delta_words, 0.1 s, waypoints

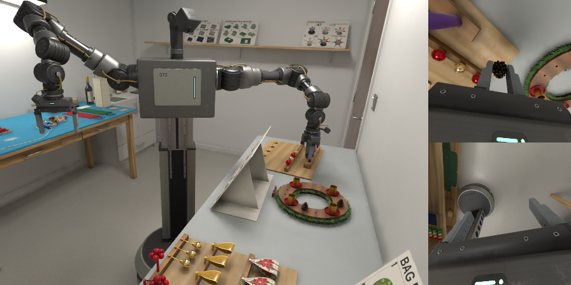R -573 330 974, 0 100 0, -99 0 -16, 110. L 501 531 1277, 0 100 0, 1 0 -100, 27. Base. Camera 645, 1 35 94, 100 -3 0

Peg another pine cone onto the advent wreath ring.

R near 1 L right 3 down 2 near 109 cw 3 close 27 B500500500
